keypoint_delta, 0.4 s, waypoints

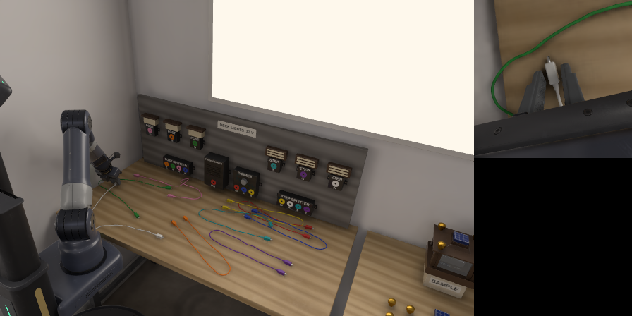R -573 1017 1519, 15 88 45, 95 0 -31, 24. Base. Camera 1037, 2 49 87, 100 -4 0

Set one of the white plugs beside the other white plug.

R500505499499499502499499502
